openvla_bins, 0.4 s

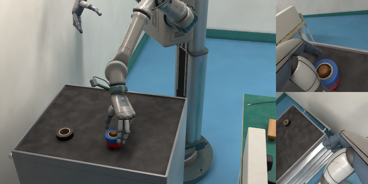R -220 -317 1644, 63 76 -15, -77 64 1, 93, tips 15 -10 122, 21 103 119, 4 105 123, -13 105 119, -28 101 98. L -84 144 1278, -26 90 34, -52 -43 73, 88, tips 15 4 122, 24 -98 121, 6 -100 123, -8 -29 72, -18 -31 63. Camera 873, -3 -84 -55

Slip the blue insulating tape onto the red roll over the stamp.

128 128 128 128 128 128 255 128 128 128 128 128 128 128 128 128 128 128 128 128 128 128 132 93 110 128 128 128 242 128 128 128 128 128 128 128 128 128 128 127 130 127 127 131
